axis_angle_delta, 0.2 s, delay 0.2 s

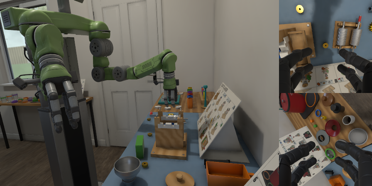R 509 -430 325, 52 -27 -81, -71 39 -59, 38, tips 18 -27 147, 18 27 146, -18 27 146, -18 -27 146. L 524 235 189, -2 17 -99, -15 97 17, 52, tips 18 34 146, 18 -34 147, -18 -34 147, -18 34 146. Base. Camera 862 -672 466, -50 84 -21, 86 50 -8

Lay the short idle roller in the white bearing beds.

right position: 0.0 0.0 0.0; gripper: 3.8; index: 0.0 0.0 0.0; middle: 0.0 0.0 0.0; ring: 0.0 0.0 0.0
left position: -2.9 7.5 -7.9; rotation: 0.88 0.18 -0.44 4.8; gripper: 5.2; thumb: 0.0 0.0 0.0; index: 0.0 -0.1 0.0; middle: 0.0 0.0 -0.1; ring: 0.0 0.0 0.0
base: 0.0 0.0 0.0
